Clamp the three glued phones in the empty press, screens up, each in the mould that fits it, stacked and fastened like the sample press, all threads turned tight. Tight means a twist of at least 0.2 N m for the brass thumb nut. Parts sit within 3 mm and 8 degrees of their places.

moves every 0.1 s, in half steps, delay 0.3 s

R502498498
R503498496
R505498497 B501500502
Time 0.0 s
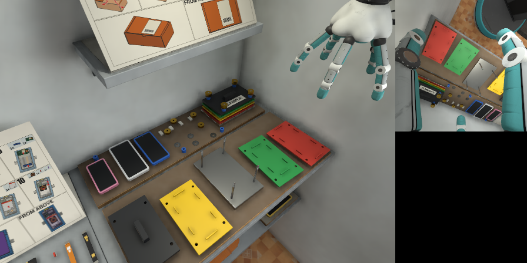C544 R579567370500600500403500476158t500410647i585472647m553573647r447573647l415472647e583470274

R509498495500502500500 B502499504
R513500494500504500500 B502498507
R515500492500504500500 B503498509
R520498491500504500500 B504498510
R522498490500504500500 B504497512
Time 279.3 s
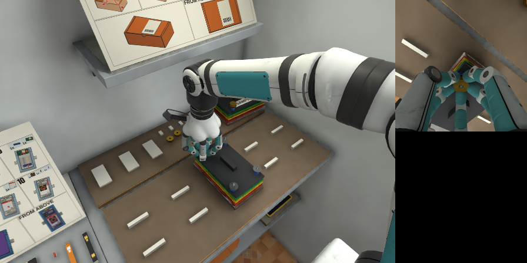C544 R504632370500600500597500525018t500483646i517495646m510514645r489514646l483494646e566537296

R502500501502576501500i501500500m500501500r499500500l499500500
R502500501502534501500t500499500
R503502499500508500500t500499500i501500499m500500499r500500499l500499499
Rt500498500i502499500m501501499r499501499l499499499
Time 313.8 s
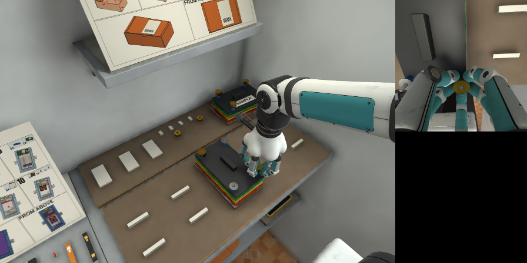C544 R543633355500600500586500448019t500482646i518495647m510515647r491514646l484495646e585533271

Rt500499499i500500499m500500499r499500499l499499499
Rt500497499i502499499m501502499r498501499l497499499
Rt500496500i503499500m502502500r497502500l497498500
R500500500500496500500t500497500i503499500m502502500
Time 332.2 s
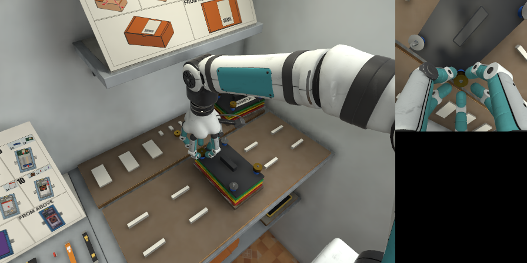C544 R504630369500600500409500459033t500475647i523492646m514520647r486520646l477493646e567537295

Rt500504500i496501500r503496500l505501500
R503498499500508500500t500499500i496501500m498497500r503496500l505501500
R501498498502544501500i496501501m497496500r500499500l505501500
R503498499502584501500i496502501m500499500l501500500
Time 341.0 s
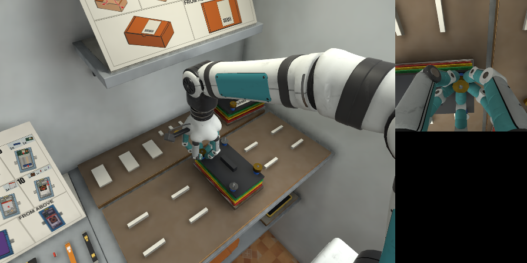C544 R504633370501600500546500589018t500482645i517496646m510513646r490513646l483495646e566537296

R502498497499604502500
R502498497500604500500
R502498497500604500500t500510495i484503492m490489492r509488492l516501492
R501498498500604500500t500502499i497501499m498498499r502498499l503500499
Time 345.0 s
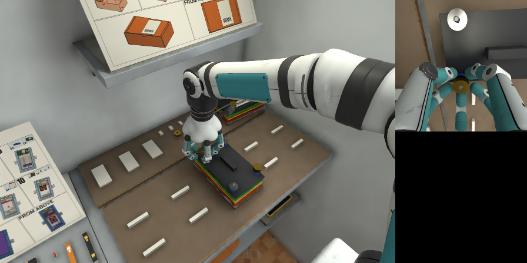C544 R504633369500600500475500403031t500476646i522493647m514519646r487519646l478493646e566537296

Rt500504500i497501499m498496500r502497500l505502500
Rt500505500i499499499m498496500r502497500l500500499
Rt500501499i496500498m499498499r501499499l503501498
R503498499502514501500t500508495i486503493m493490493r507491494l513504493
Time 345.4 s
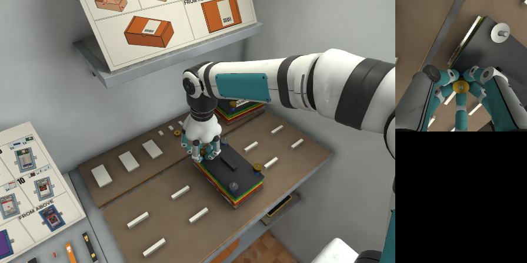C544 R504633369501600500528500404022t500481647i518495647m511516647r489516646l481494647e566537296

R503498499502552501500t500514491i477507487m487483487r512484488l522507487
R503498499499588502500t500518489i474508483m485480483r514480484l526508483
R503498499499604502500t500517490m484481484r513480485l525507484
R503496499500606500500m483482484l525506484
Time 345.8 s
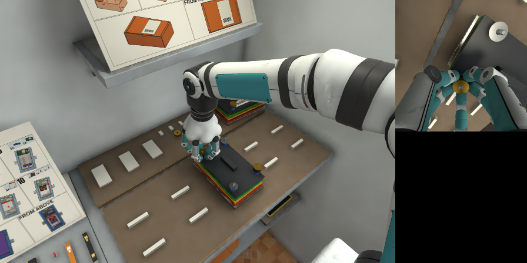C544 R504633369500600501511501401019t500482646i517495646m511514646r490515646l482495646e566537296

R504496498500606500500r511480486
R503496499500606500500
R503496499500606500500
R503496499500606500500
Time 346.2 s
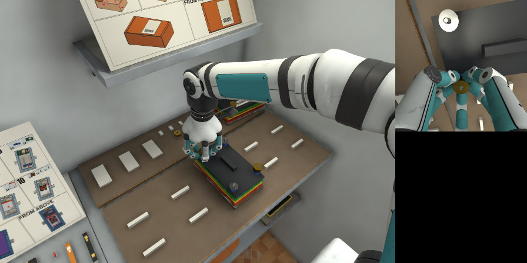C544 R504634369500600500446500416018t500483646i516495646m512513646r491514645l483495646e566537296

R503496499500606500500
R503496499502606501500i476509484m482483485l525506485
R503496499502606501500
R503496499499606502500
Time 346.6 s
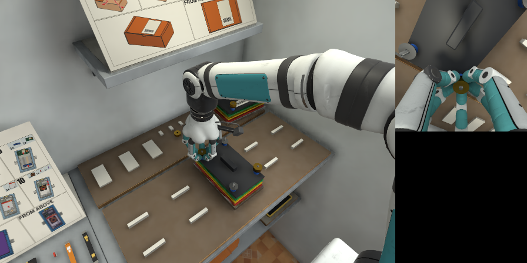C544 R504634369501600500401501490018t500483646i516495646m511513646r491514645l483494646e566537296

R503498499499606502500
R503498499500606500500
R503496499500606500500m480483484
R503498499502608501500i477511484r509478486l524504485
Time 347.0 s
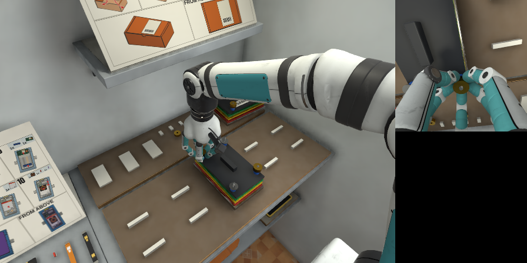C544 R504634369500600500417500555018t500483646i516495646m511513646r491515645l483494646e566537296

R503498499502608501500i479514484m476486483r506476485l525500484
R504496500500606500500i482517486m476487484r503474486l527495484
R504496500499606502500i485521486m476489484r499473486l528490484
R506496499502608501500i486523486r497472486l528488484
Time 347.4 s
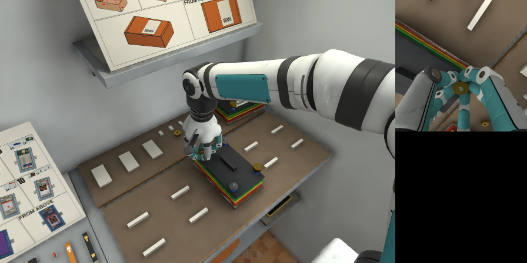C544 R504634369500600501481499598018t500484645i512490645m513510646r497518645l482500646e566537296

R506496499500608500500t501516491i487525486r496471486l529486484
R506496499500596500500t501516491i487526486m475490485r495470486l529485484
R506496499500556500500
Rt501517490m473492485r493470486l530485483
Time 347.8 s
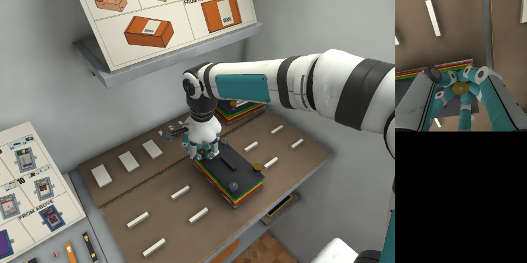C544 R504634369500600500556499583018t500483645i511489645m513510645r499518644l482501646e566537296

R506498494500506500500t501518489i484518486m476495487r493472487
R505498491
Rt501518489i478503485m486485486r491479492l532488482
R500498493t500521488i480492490m495483490r512488489l528487485
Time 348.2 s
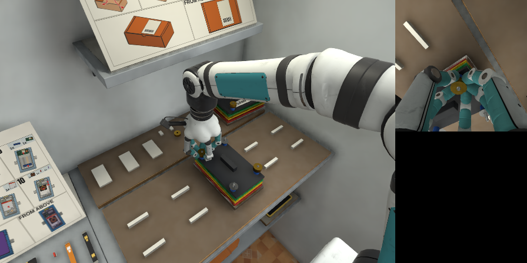C544 R504634371500600500580500560016t500481647i515500645m510510644r499515644l479501646e566537296

R497498493500504500500i485492492m500481490r519492488l526488486
R498500496500512500500t501522487i487490494m500483491r517491489l523502486
R497500498500516500500t501522487m499482490r515489489l520508487
R497500498500510500500t501522487i487489495r514487488l516521486
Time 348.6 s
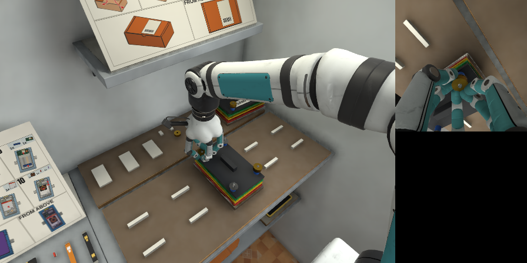C544 R505633370500600500581500558017t500478647i508512638m497513641r487507644l486486646e566537296

hold
hold
Rt501521488r513486488l518517486
Rt501514493i491494497m498489494r509491493l513509492
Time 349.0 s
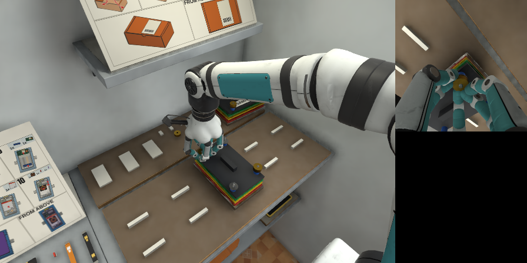C544 R505633369500600500586500551017t500480647i509512638m496514641r488508644l489485644e566537296

Rt500503499i498498500m500497499r502498499l503503499
R498500499500496500500t500499500i501500500m501500500r500501500l499500500
R498500499
R498500499500496500500t500499499i501498500m502500500r500500499l500500499
Rr500500499l499500499
R499494497t500497500i503496501m504501500r499502499l497499500
R499478497t500497500i504496501m504501500r498503499l496499500
